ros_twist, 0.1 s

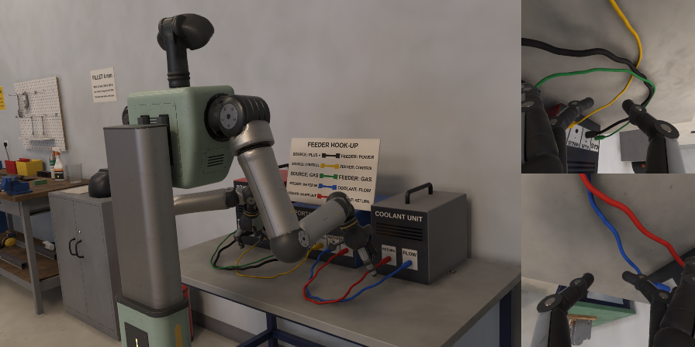R 469 -358 112, 24 -34 -91, 81 58 -1, 41, tips 0 -31 145, 23 102 129, 0 29 146, -23 99 132. L 459 181 106, 22 36 -91, -83 55 2, 42, tips 0 31 145, 23 -100 131, 0 -29 146, -23 -103 129. Base. Camera -848 -1181 680, 71 69 -16, 69 -72 -7

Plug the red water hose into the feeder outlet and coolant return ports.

finished: true
